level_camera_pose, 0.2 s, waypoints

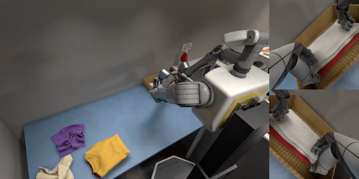R 458 1010 1308, 12 98 -14, -63 19 75, 36, tips 14 25 134, 25 77 136, 7 77 135, -11 77 131. L 292 1009 1205, 7 98 -17, 35 -19 -92, 36, tips 14 -24 134, 25 -77 135, 6 -77 135, -12 -78 131. Base. Camera 1081, 4 66 75, 100 -5 0
R615752577512598486437519575036t500500500i500500500m500500500r500500500 L573752551507598483535481408036t500500500i500500500m500500500r500500500 B500500500

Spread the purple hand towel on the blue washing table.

R615730575510599491429514569043t499497500i500503500m500503500r500504500 L573730549503599483519483403043t499503500i500497500m500496500r500496500 B500499500
